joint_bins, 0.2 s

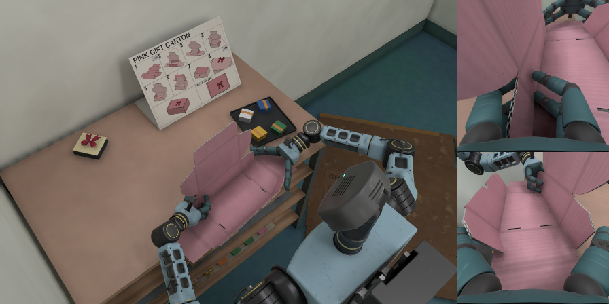R joints 38 61 -54 90 140 -62 -4, 471 -164 833, 5 94 -34, 100 -4 3, 112, tips 19 -95 113, 19 94 113, -19 92 115, -19 -93 114. L joints 15 31 -17 100 86 -61 24, 519 89 829, 33 -85 -41, -94 -29 -17, 2, tips 19 6 127, 19 -12 128, -19 -7 127, -19 7 126. Torso joints 600. Base. Camera -102 502 2072, 46 -39 -79, -63 -78 2

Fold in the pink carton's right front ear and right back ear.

131 123 127 122 126 120 127 255 128 128 128 128 128 128 128 128 128 128 128 128 130 127 128 126 129 127 126 0 128 128 128 128 127 128 128 128 128 128 129 129 128 128 128 128
